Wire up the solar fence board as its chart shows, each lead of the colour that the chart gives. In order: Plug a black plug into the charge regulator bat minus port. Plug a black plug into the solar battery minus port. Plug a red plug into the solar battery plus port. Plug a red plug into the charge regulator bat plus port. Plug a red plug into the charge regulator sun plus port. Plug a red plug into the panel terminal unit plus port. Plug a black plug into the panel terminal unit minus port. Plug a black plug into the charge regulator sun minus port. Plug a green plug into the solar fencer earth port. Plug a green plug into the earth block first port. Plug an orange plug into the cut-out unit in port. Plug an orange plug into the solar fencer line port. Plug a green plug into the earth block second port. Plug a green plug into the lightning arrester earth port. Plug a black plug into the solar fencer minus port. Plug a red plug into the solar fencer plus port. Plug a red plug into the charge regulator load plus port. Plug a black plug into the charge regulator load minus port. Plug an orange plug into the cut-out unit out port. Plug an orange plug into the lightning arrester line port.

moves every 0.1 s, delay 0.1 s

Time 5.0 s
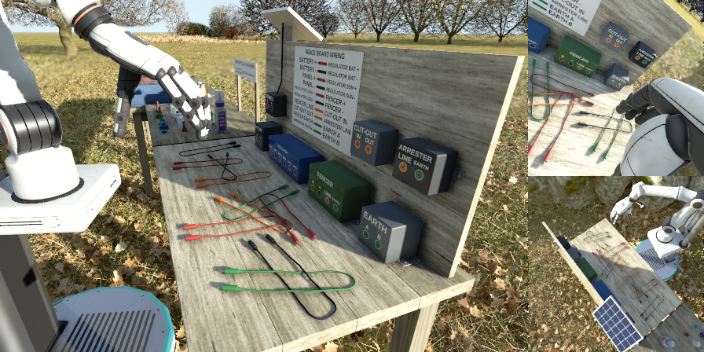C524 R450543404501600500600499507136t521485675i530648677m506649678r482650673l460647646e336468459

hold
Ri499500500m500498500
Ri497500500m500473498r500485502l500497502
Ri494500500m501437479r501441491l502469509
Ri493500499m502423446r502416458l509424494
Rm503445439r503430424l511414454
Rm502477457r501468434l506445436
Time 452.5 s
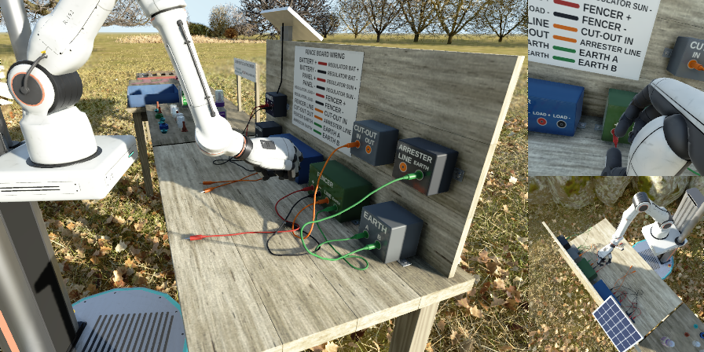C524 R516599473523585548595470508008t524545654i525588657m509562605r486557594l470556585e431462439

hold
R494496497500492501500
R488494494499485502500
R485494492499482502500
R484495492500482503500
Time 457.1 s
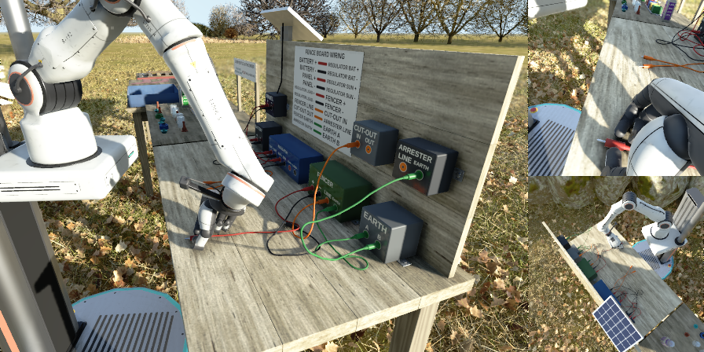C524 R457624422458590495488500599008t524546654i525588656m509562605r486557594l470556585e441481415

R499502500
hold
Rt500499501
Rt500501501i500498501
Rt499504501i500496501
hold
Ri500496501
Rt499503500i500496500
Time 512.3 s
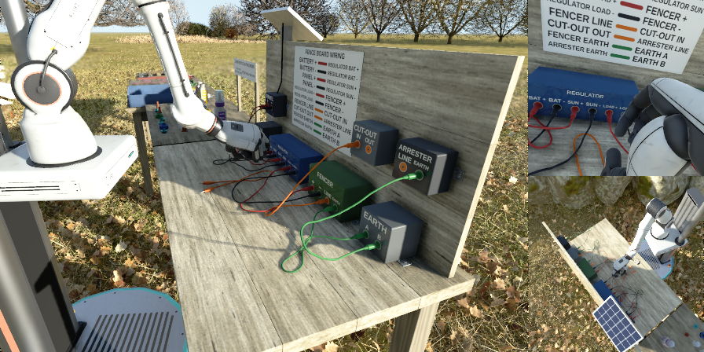C524 R491600508516589543598480505009t524545655i525588657m509562605r486557594l470555585e417454463

R488502498501481501500
R489503498500481501500
R489504498500482502500
R490504498500482502500
R490503497500482502500
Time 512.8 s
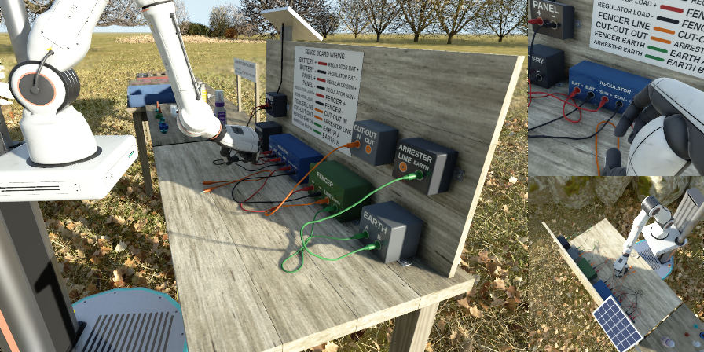C524 R482603509498589546591482538009t524545655i525588657m509562605r486557594l470555585e421456456

R491503498499481502500
R491504498499481502500
R492504498499482502500
R492504498498482502500
R492505499498482502500
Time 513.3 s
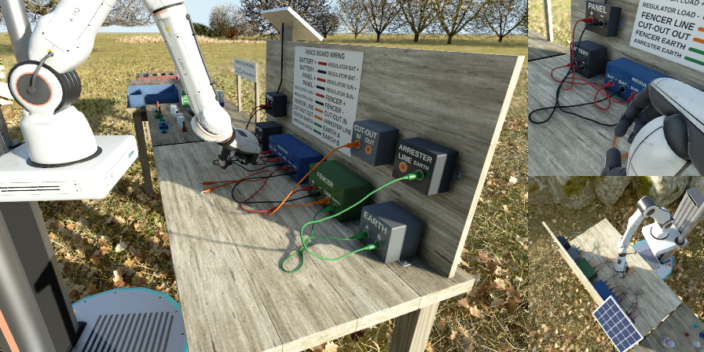C524 R476605508480589540573487567009t524545655i525588657m509562605r486557594l470555585e427459452

R493504499498482501500
R492504499498482501500
R492504499498482501500
R492505500497482501500
R492504500497482501500
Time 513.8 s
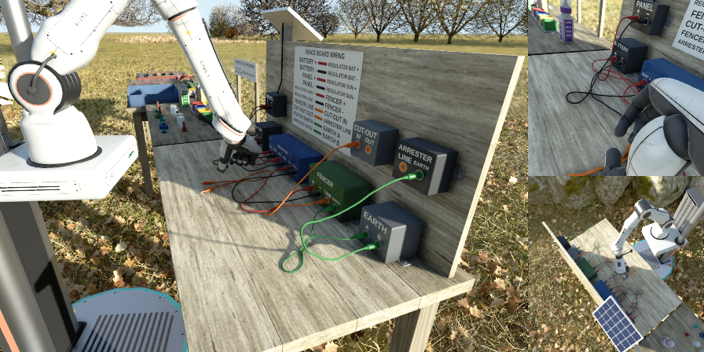C524 R470608507466590526546492588009t524545655i525588657m509562605r486557594l470555585e432464452

R492504500497482501500
R492504499497482501500
R492504500497482501500
R492504500497482500500
R493504500498484500500
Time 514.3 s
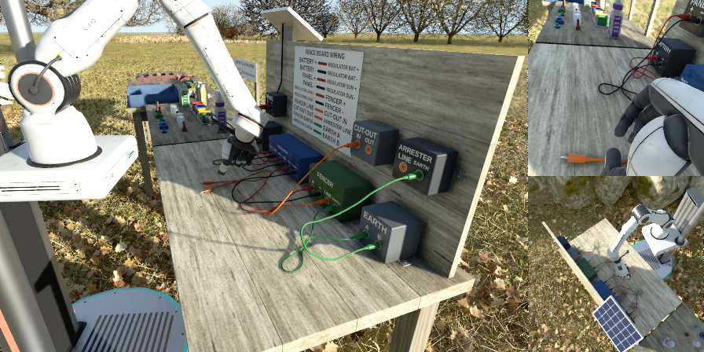C524 R466611506458591507513498599009t524545655i525588657m509562605r486557594l470555585e437469456

R495502499499489500500
R496501499499493500500
hold
hold
hold
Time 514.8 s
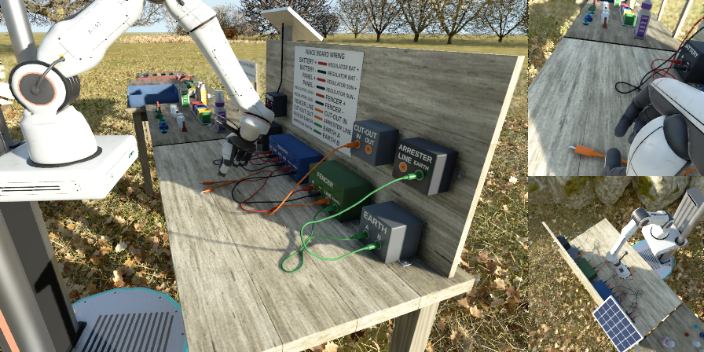C524 R464613506458591499497500600009t524545655i525588657m509562605r486557594l470555585e438472460

R490503498500504500500
R481507496500509500500
R477509496501513500500
R477511495501514500500
R481514495500512500500
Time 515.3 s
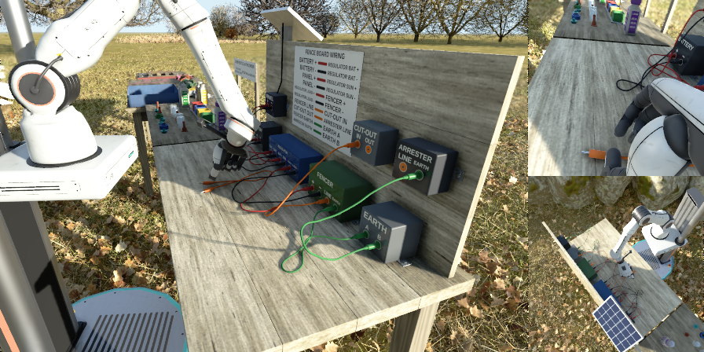C524 R456616505458590505512500599009t524545655i525588657m509562605r486557594l470555585e437469458

R487515497499508500500
R493514498500504500500
R497512499
R499507499500500499500
R499504500
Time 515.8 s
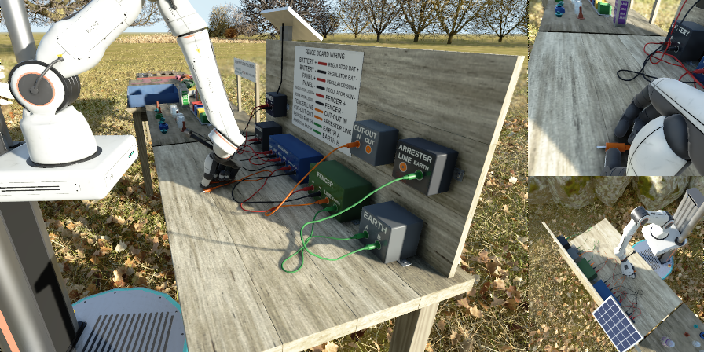C524 R452624505458590510523500597009t525545654i525588656m509562605r486557594l470555585e438471458

hold
hold
Rt499502501i500498501
Rt499504501i500496501
R499502499
Rt499504500i500496500
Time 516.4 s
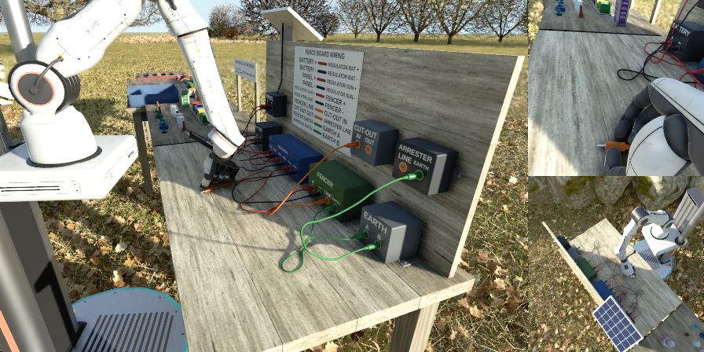C524 R452624505459591509522500597006t525546654i525586656m509562605r486557594l470555585e438471458

Ri500496500
Rt499503500i500496500
Ri500496501
Rt499503501i500496501
Rt499500500i500499500
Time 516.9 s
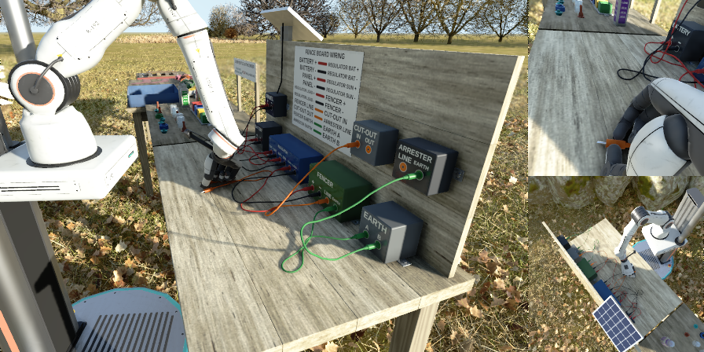C524 R452624504459591509522500597000t525550654i526581656m509562605r486557594l470555585e438471458

Rt499502499i500499499m500500497r500500497l500500498
Rt500504497i501497497m500499495r500500496l501500496
Rt500504498i501496498r500500496l501501496
Rt500505499i501495499m500500495r500500496l501501496
Rm500500495r500500496l501501496
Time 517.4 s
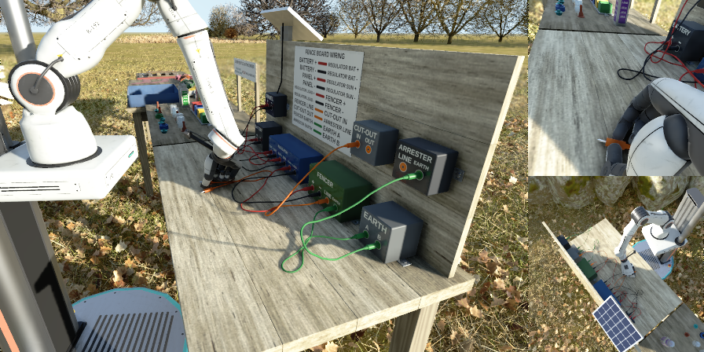C524 R452624504459591509522500597000t526551653i526579655m509561601r486557590l470556581e439471458

Rr500500496
Rm500500496r500501496l500501497
Rt499505498m500500496r500501496l500501497
Rt500508497i501493497m500501496l500501497
R499500499t501516493i503486492m500502498r499502498
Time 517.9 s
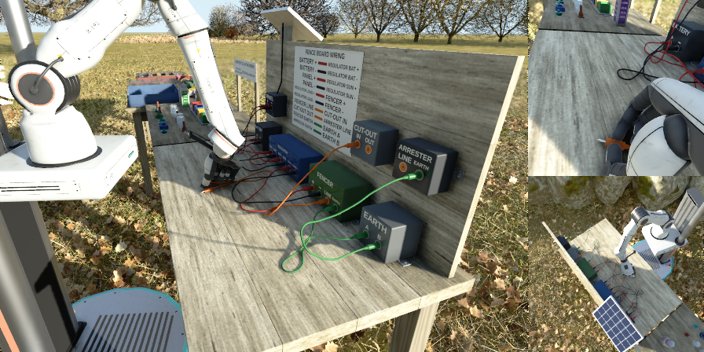C524 R452624505459591509522500597000t526551654i526579656m509561594r486557584l470557576e439471458

R499497499t502524488i504479487m500502499l500501499
R499492500t502524487i503479486m500502498r499502498l500501499
R499487500500501500500t503523488i503479487r500502498l500501498
R501479499501507500500t502518491i502482490m500501497r500501497l500501498
R504471498502514501500t502514493i502486493m500501496r500501497l500501497
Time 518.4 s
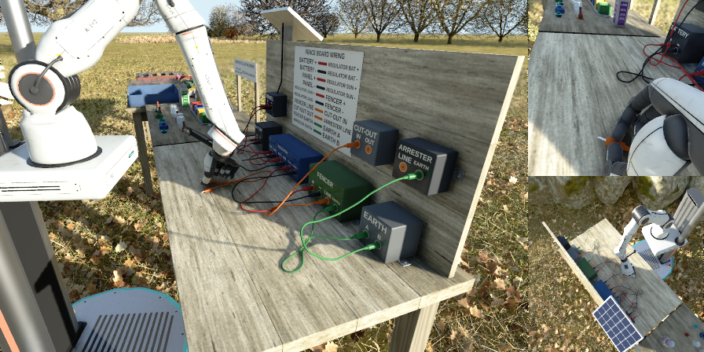C524 R452621505459591509523500597000t525553654i527578656m509564590r486560581l469559573e437469457

R507467497502517501500t502512494i502489494m500501497r499501497l500501498
R510468497502518501500t502515492i501486492m500500499r499502499l500500499
R514469495503519501500t503517491i503484491m500499501l500500501
R516471494503518500500t503520489i504482489m500499502r500501501
R518472493503518500500t503522488i504480488
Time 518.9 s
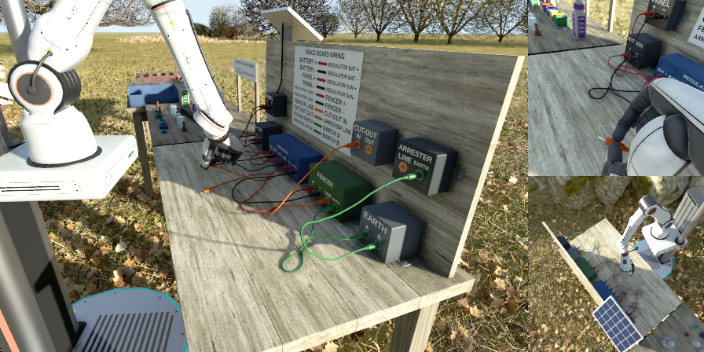C524 R457605504464590525552497585000t525553654i526578656m510564587r485562578l468560571e424457451

R518474492502518500500t504524486i505478486
R520475490502518500500
R521476489503518499500
R522478487503518499500
R522479485503518499500
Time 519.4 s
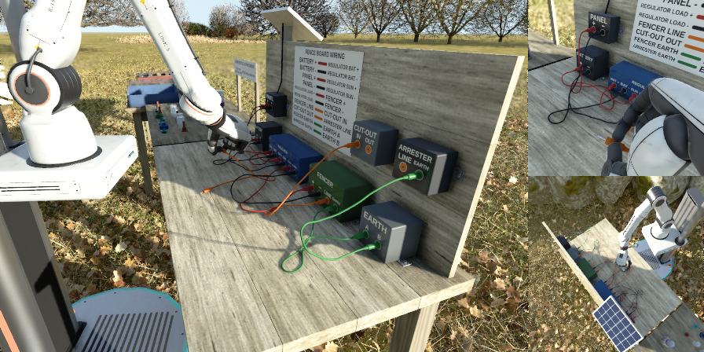C524 R469590500476588541578493562000t525553654i526578656m509564589r486562579l468560572e410449446

R522480484502518499500
R522481482502518498500
R522483481502518498500
R522483480502519498500
R521483479502519498500
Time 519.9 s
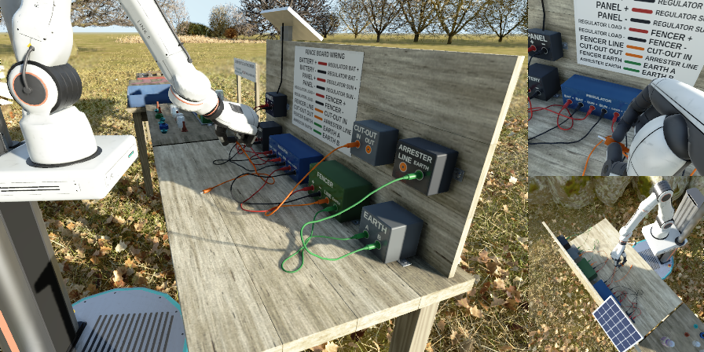C524 R482579491494586551594488531000t525553655i526577656m509564589r486562579l468560572e400444444

R520484478501518497500
R521485476501518497500
R520486476501518498500
R520487475500519498500
R519489477500517498500
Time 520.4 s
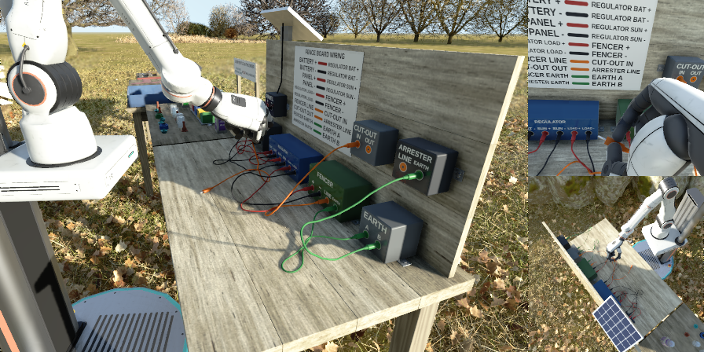C524 R495571478516584552599484496000t525553655i526577656m509564589r486562579l468560572e391442443

R512493485500511499500
hold
R500499500
R500499500499500499500t503521488i504482489m500500499r500500499
Rt502517491i503486492m500501498r500501498l501500499
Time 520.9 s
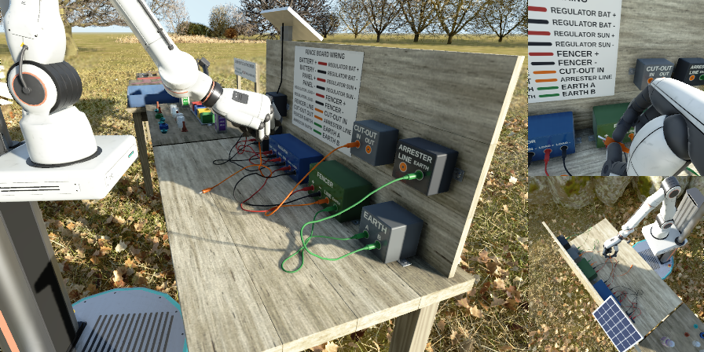C524 R501568472525583549596483479000t525553655i526577656m509564589r486562579l468560572e388442444

Rt502513493i502490494
R500499499500501500500t502511494i502491495
R508496490500507500500m500500501r499500500l501500501
R517492480500514499500
R521492476500517499500t502514493i502488494m500499502r500499501l501499501
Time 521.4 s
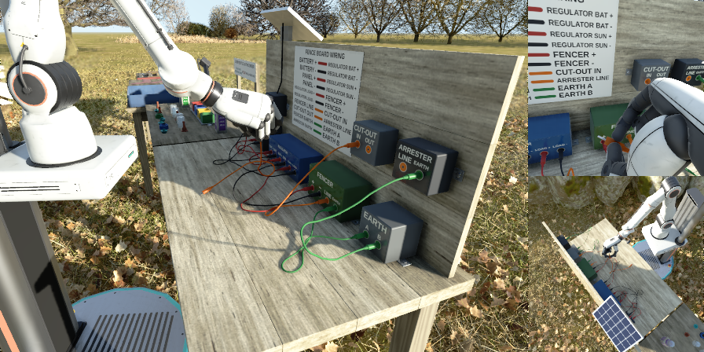C524 R503567470528583547595482475000t526553654i527578656m509565587r486562578l468560571e388441444

R521493476500517500500t502517491i502486492
R519495478500516500500t503519490i503483490
R518496479500515500500t503521488i504481488l500500501
R517498481500514501500t504523487i505479487
R517499482500513502500t504525486i505478486
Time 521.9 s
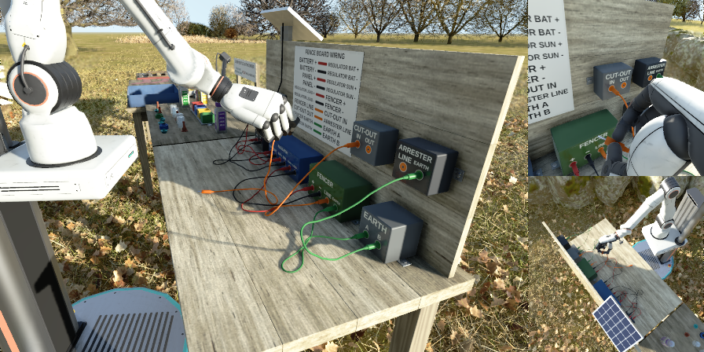C524 R514564457541583538583483448000t525553654i526578656m509564589r486561579l469559572e390442444

R516499484500513502500l501500500
R515500485500512503500
R515500485500511503500
R515500485501511503500
R514501486501511503500
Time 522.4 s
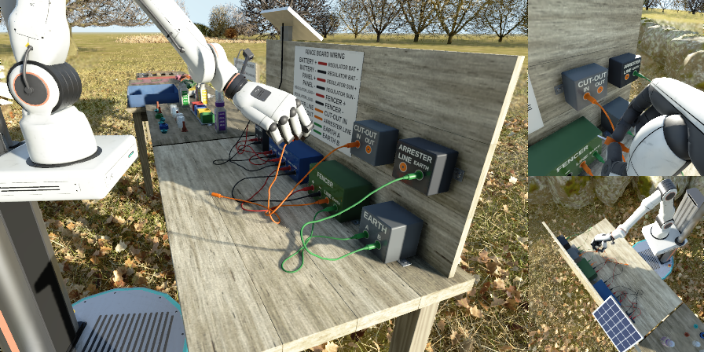C524 R523564448544584530570488430000t526553655i526578657m509564589r486561579l469559572e396443445

R514501487501511504500
R514501488501510504500
R514501488502510504500
R515501487503510505500
R515502487503510506500
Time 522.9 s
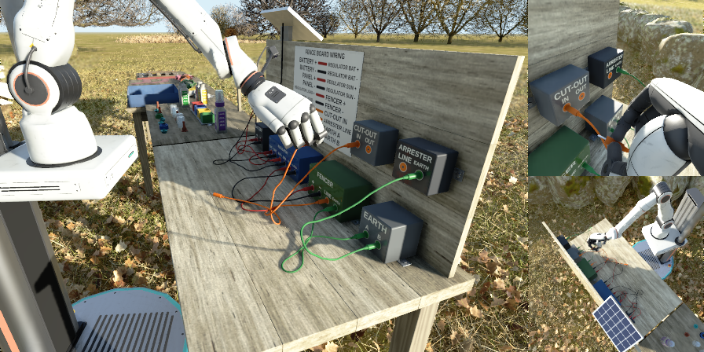C524 R531565440543587525556496417000t526553655i526578657m509564589r486561579l469559572e403446445

R514502487503510506500
R515502487504511506500
R516502487506511507500
R516503487507511507500
R514503488506509506500
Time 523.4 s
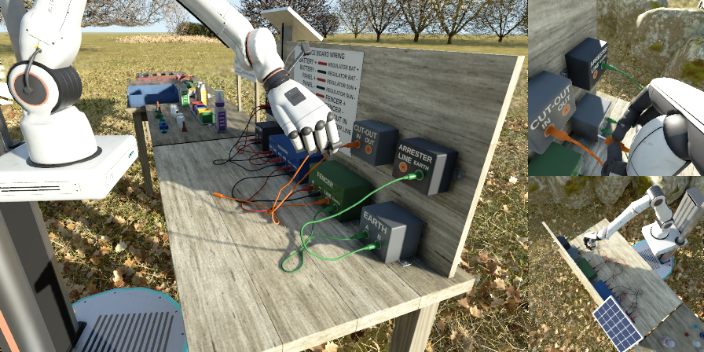C524 R540567433537589525538510408000t526553655i526578657m509564589r486561579l469559572e413450445

R509502492505506505500
R504500496
R501499499500501500500
Rt503523486i504479486
Rt503519489i504483489m500501499r499501499l500501499
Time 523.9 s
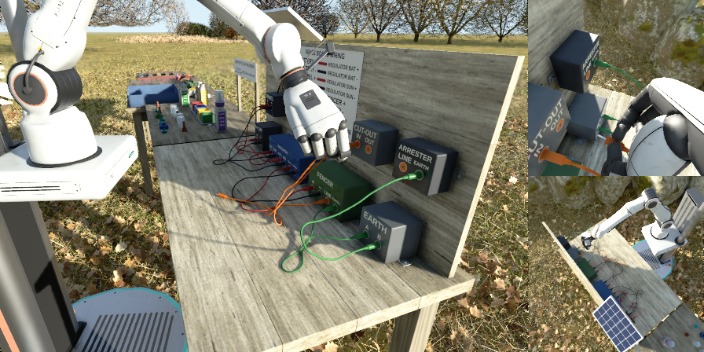C524 R544569430533590528528519406000t526553655i526578657m509564589r486561579l469559572e420454443

Rt502515492i503486492m500501497r499502497l500501498
R505499501500497501500t502511494i502490494m500501498r500501498l500501499
R513499503499493503500l501500500
R517500503499491503500m500499502r500499501l501499501
R517500504499491503500
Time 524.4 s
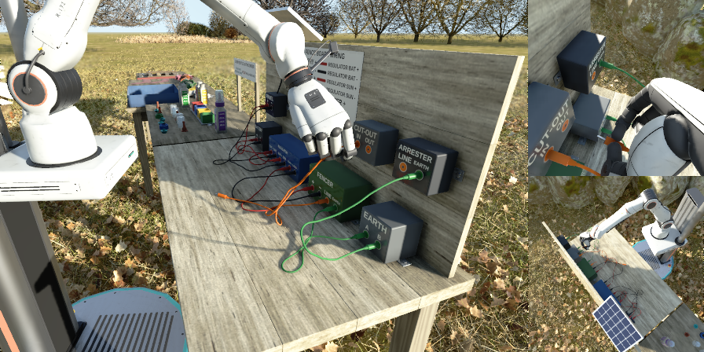C524 R547569431530591529532519407000t526553654i527578657m510565587r486562577l468561570e422455443

R517499505499494502500t502513493i502487493l501499501
R518498506
R515498506t501511494i501490494
R510499504t501512494i501488494
R507499503t502512494
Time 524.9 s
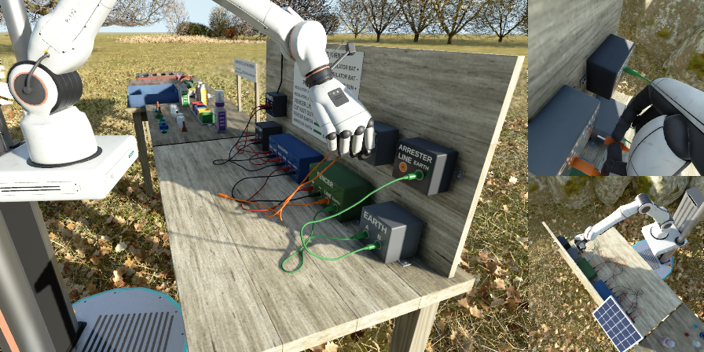C524 R557569434524592530540519410000t526553654i527578657m510564588r486561579l469559571e430461443

R505499502t502511494i502490494
R504499502500500499500
R503499501
R502498501
hold
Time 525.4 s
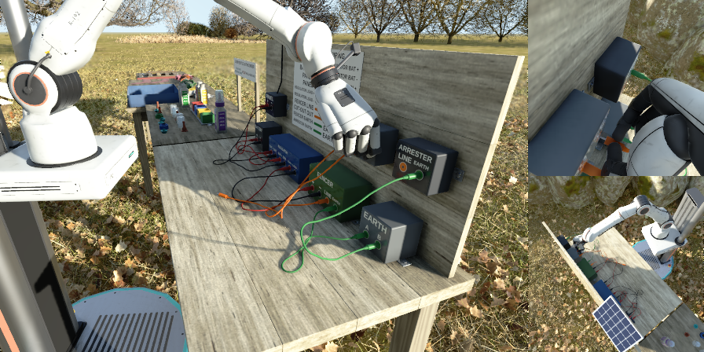C524 R560569435524592530540519410000t526553654i526578657m510564588r486561579l469559571e432463444

Rt502513494i502489494
hold
Rt503515492i503487492
Rt503517491i503484491
R500498501t503520489i504482489r500500501
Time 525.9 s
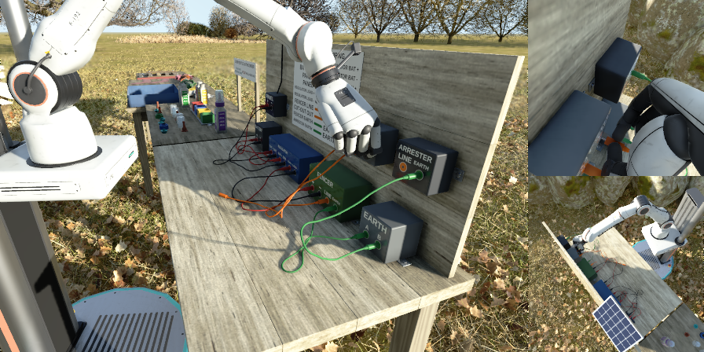C524 R560569435525592530540519410000t525553654i526578657m510564588r486561579l469559571e432463444

R501497502t503522487i504480487
R502498502t504524485i505477485
R503498503
R504498504
R505498504
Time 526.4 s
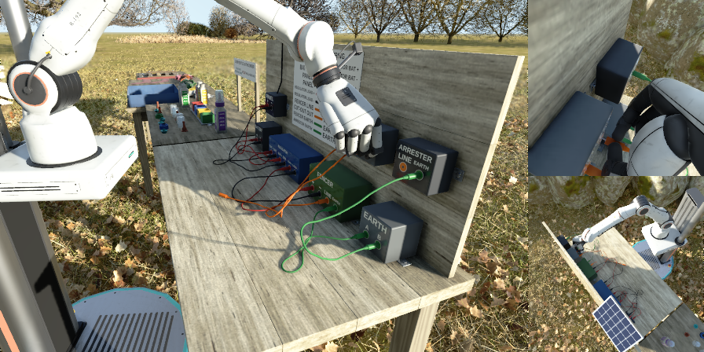C524 R561569435524592530540519410000t525553654i526578657m510564588r486561579l469559572e433464444

R506498504500499499500
R505498504
hold
hold
hold
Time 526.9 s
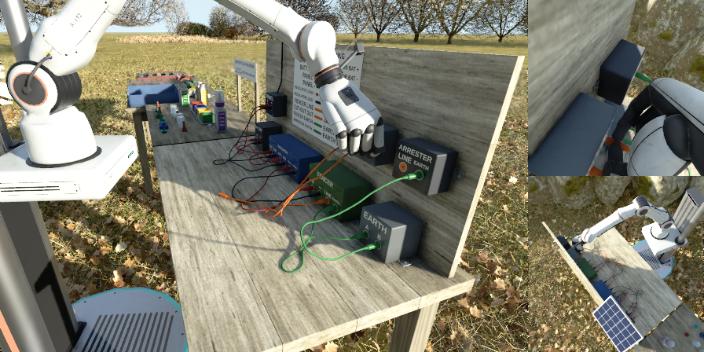C524 R562569436524592530540519410000t524553654i526578656m510564588r486561579l469559572e434465444

R504498504
R505498504
R506498504
R507498505t504524486
hold
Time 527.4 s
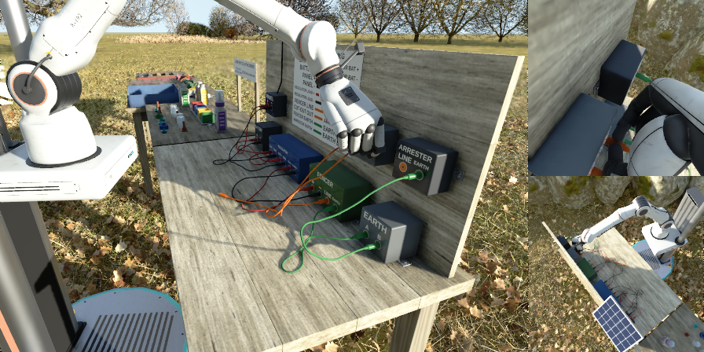C524 R563569436524592530540519410000t524553654i526578657m510564588r486561579l469559572e434465445

hold
hold
R503499503
R501499502
R499499500
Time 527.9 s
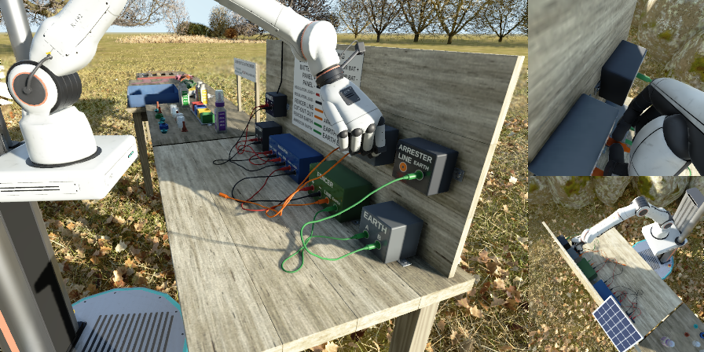C524 R563569436525592530540519410000t523553654i526578657m510564588r486561579l469559572e434465445

R497499500
R497499500
hold
hold
R500500501t502512494i502487493
R501500502t499500500i500499500
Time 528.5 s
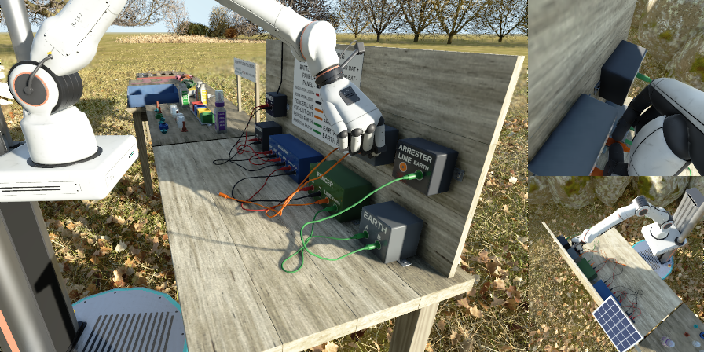C524 R563569436525592530540519410000t523553654i526579657m510564588r486561579l469559572e433464444

Rt500499500i500501500
R500500501t500498500i500502500
Rt501498500i500502500
Rt501497500i500503500
Rt501492500i499509500m500498506r500497504l501498505
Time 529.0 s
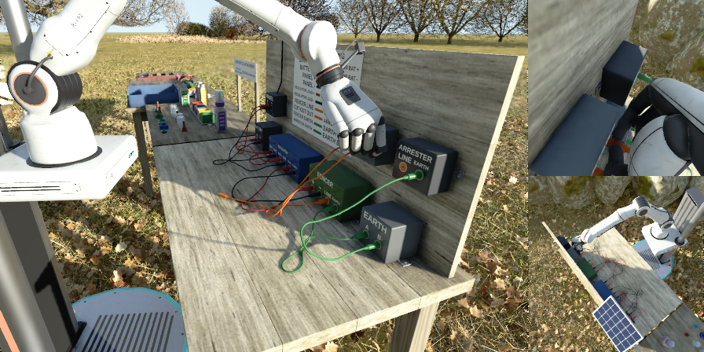C524 R563569436525592530540519410000t523551654i526581657m510564588r486561579l469559572e434465445

Rt501494500i499509499m500497510r500496505l500498504
Rt501497500i499505499m499499512r500498509l501497508
Rm499500509r500499506l501499505
Ri500499500m500501506
R498498499r500500503l501500502
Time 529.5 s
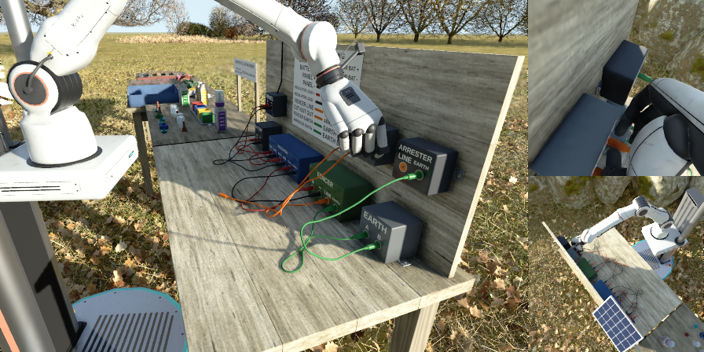C524 R563569436525592530541519410009t524545654i525589656m509562601r486558588l469556580e434465445

Rm500500503r500500503l500500502
R499499499i500499500r500500503l500500502
Rr500500503l500500503
hold
R497494499
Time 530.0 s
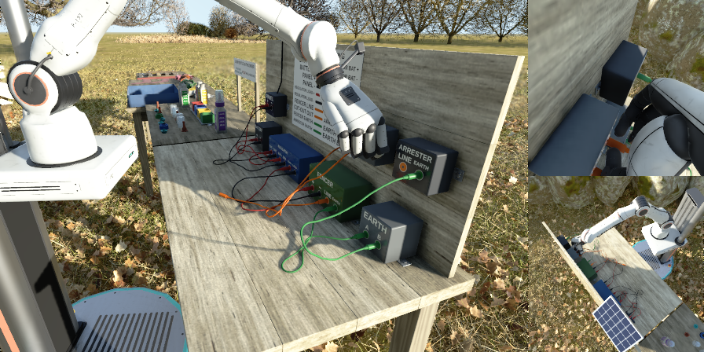C524 R563569436525592530540519410008t524545654i525589656m509561605r486557592l469556583e434465444

R493485498l501500501
R491481497498500497500
R491485498495499491500
R491491500494498488500
R491494502494497488500
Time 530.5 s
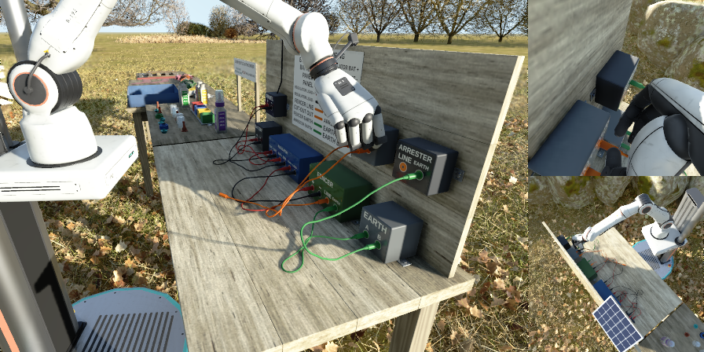C524 R561563435530591527542513410008t524545654i525589656m509561605r486558594l470556585e428460445

R490495503495497489500
R490497505496497490500
R489498504496497491500
R489499504496497492500
R489500504497496493500
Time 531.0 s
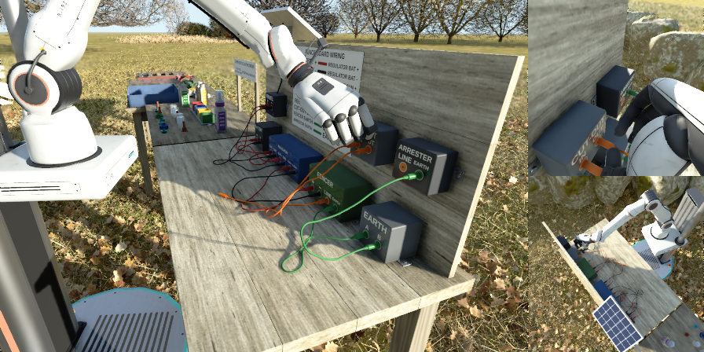C524 R557560436547586521548495412008t524545654i525589656m509561605r486558594l470556585e420454446

R488501506498496493500
R486503507498495494500
R484504509498494494500
R480505510499492495500
R476506512499490497500
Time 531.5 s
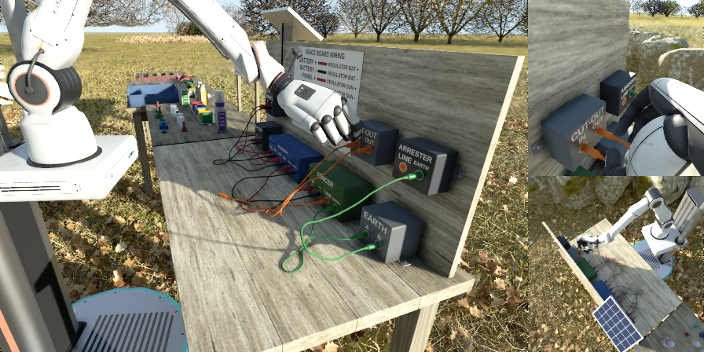C524 R551561440555581520554484418008t524545654i525589656m509561605r486558594l470556585e415451447

R472508514500488499500
R469509516501487501500
R468511515501486504500
R470510513501486505500
R472511511500487505500
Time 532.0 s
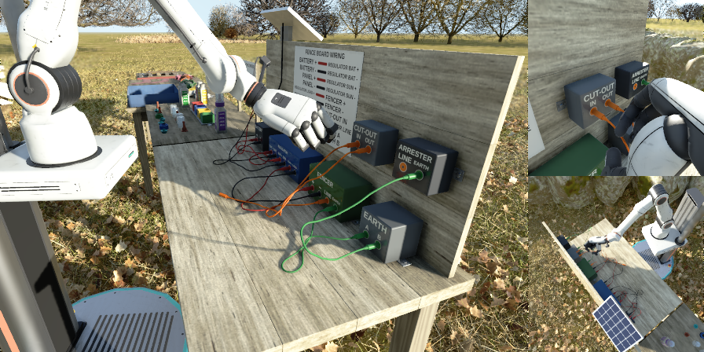C524 R535566449550581532571483432008t524545654i525589656m509561605r486558594l470556585e407447445

R475510510500488505500
R478510509500488505500
R480509508500488505500
R480510508499487504500
R480511507499487504500
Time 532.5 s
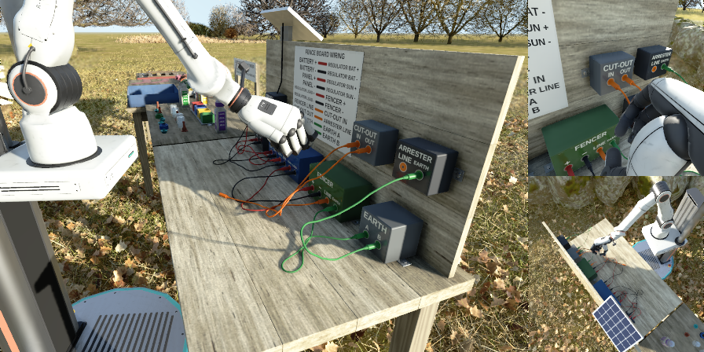C524 R522573456534585541586490450008t524545654i525589656m509561605r486558594l470556585e402445443

R479512508499487504500
R478514509499485504500
R477516509499483504500
R477516508499482503500
R476517508499481503500
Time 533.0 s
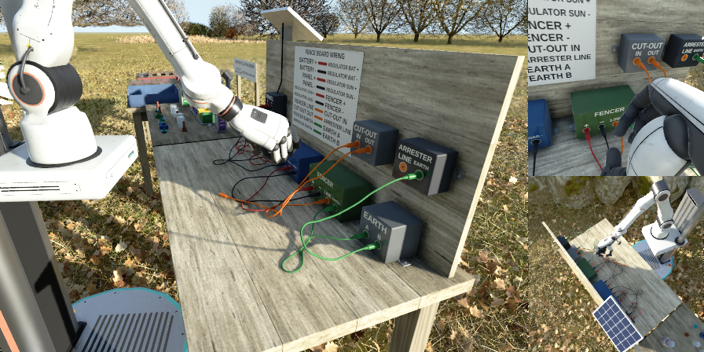C524 R509580462516588545597495475008t524545654i525589656m509561605r486558594l470556585e403446441

R478516509498481502500
R480516508498481502500
R481515507499481502500
R482515507499481501500
R483515507499481500500
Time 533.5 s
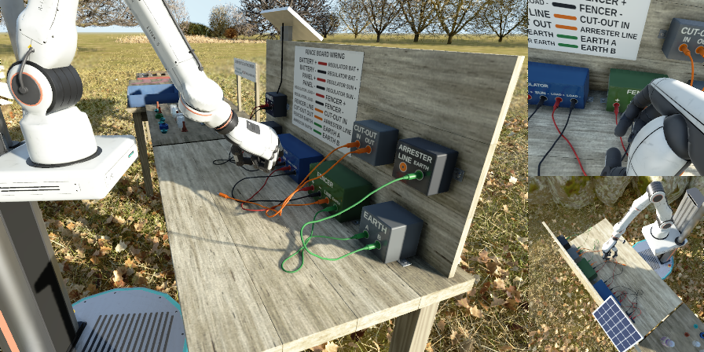C524 R496590467496590544599499511008t524545654i525589656m509561605r486558594l470556585e410449438

R483514507499481500500
R484514506500481501500
R485514506500481500500
R485514506500481500500
R486512505500482500500
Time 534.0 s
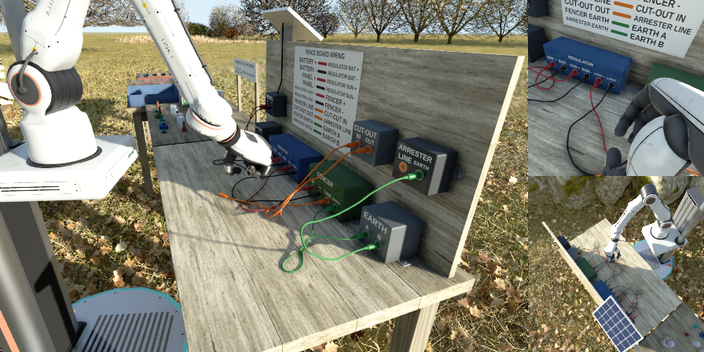C524 R486598470480590538589500546008t524545654i525589656m509561605r486558594l470556585e419454436

R486512505500482500500
R488511505500484500500
R491508504500488500500
R494504502500492499500
hold
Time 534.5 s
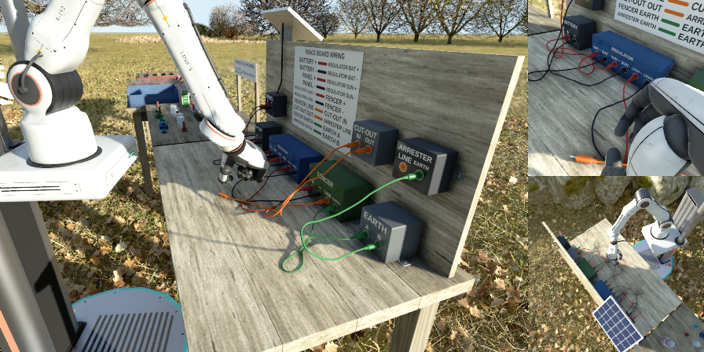C524 R479605473470591530571501571008t524545654i525589656m509561605r486558594l470556585e427459435

hold
hold
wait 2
R500500500
R500500501
hold
